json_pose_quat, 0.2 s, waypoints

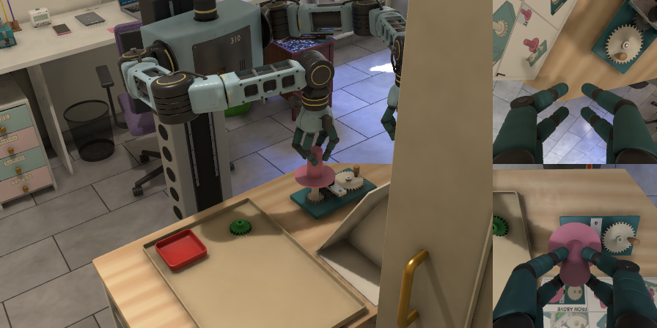R 490 -30 151, 1 -1 -100, 13 99 0, 14, tips 19 -15 131, 19 16 131, -19 15 131, -19 -15 131. L 573 196 148, 0 0 -100, -90 -44 0, 16, tips 19 16 131, 19 -16 131, -19 -16 131, -19 16 131. Base. Camera 1233 -799 862, -66 50 -56, 64 77 -7
{"right": {"position": [0.490, -0.030, 0.151], "rotation": [0.003, 0.063, 0.998, -0.003], "gripper": 0.014, "thumb": [0.019, -0.015, 0.131], "index": [0.019, 0.016, 0.131], "middle": [-0.019, 0.015, 0.131], "ring": [-0.019, -0.015, 0.131]}, "left": {"position": [0.573, 0.196, 0.148], "rotation": [0.002, 0.848, -0.531, 0.001], "gripper": 0.016, "thumb": [0.019, 0.016, 0.131], "index": [0.019, -0.016, 0.131], "middle": [-0.019, -0.016, 0.131], "ring": [-0.019, 0.016, 0.131]}, "base": [0.000, 0.000, 0.000]}

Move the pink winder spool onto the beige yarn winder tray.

{"right": {"position": [0.501, -0.055, 0.174], "gripper": 0.000, "thumb": [0.019, -0.008, 0.128], "index": [0.019, 0.004, 0.126], "middle": [-0.019, 0.003, 0.126], "ring": [-0.019, -0.003, 0.126]}, "left": {"position": [0.561, 0.169, 0.144], "rotation": [0.003, 0.795, -0.606, 0.001], "gripper": 0.015, "index": [0.019, -0.016, 0.132], "middle": [-0.019, -0.016, 0.132]}}
